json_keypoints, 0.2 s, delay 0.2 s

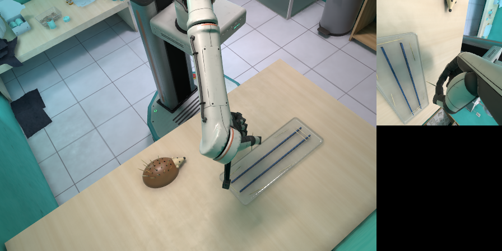R 562 -284 93, 35 74 -58, -86 1 -51, 0, tips 25 59 155, 27 75 157, 9 62 100, -14 58 89, -30 56 81. Base. Camera 821 -728 954, -44 34 -83, 73 68 -11
{"arm": {"points": [519.2, -373.0, 162.6, 570.1, -284.6, 98.6, 552.9, -284.3, 88.4], "thumb": [24.6, 59.2, 154.6], "index": [27.2, 74.5, 156.8], "middle": [9.2, 61.9, 100.4], "ring": [-13.7, 58.1, 89.2], "little": [-30.4, 56.1, 80.9]}, "base": [0.0, 0.0, 0.000]}

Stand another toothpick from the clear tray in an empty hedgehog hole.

{"arm": {"points": [476.6, -397.3, 150.6, 551.2, -314.3, 105.3, 534.8, -307.8, 94.8], "thumb": [25.3, 63.7, 152.4], "index": [27.7, 70.6, 154.7], "middle": [9.0, 61.7, 99.8], "ring": [-14.7, 58.1, 88.2], "little": [-30.2, 56.2, 80.3]}, "base": [0.1, 0.2, 0.000]}
